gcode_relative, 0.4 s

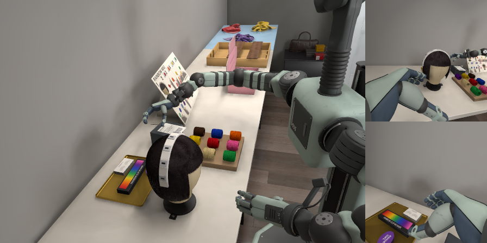R 643 -232 170, 30 72 -63, 95 -25 17, 64, tips 13 2 105, 17 78 105, 3 78 105, -10 79 102. L 337 284 230, -8 -83 -56, -98 17 -11, 81, tips 13 10 103, 18 -89 104, 3 -90 105, -11 -90 102. Base. Camera 505 781 769, 1 -86 -51, -100 3 -8

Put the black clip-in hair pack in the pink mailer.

T1 G91 G1 X25.3 Y52.7 Z-34.7 A3.8 B3.2 C1.4 S63.5
